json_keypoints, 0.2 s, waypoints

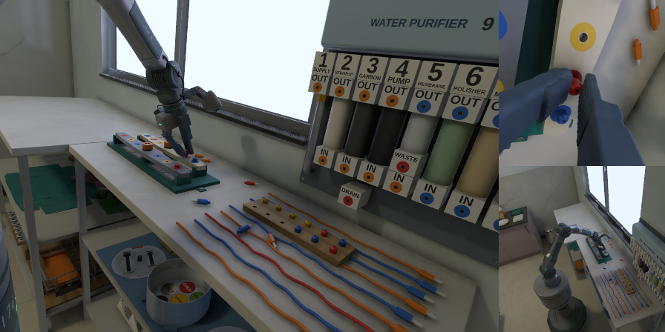R 581 364 912, 37 10 -92, 88 27 39, 12. Base. Camera 292 -493 1197, 50 80 -33, 87 -48 15
{"arm": {"points": [535.9, 351.6, 1022.7, 566.5, 359.8, 905.8, 595.0, 368.5, 918.4]}, "base": [0.0, 0.0, 0.000]}

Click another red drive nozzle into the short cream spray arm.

{"arm": {"points": [535.8, 351.5, 1010.5, 568.2, 360.1, 894.5, 592.7, 367.6, 905.2]}}
